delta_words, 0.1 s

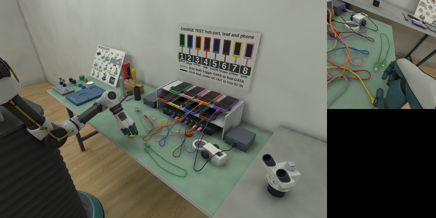R -178 644 818, 23 96 15, 53 0 -85, 12, tips 17 28 107, 17 66 108, 6 43 74, -10 40 66, -21 39 59. Base. Camera 1442, -2 52 85, 100 4 0

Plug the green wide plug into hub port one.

R up 1 near 1 tipaway 0 close 1t500500500i501500500m500500500r500500500l500501500 B500500500
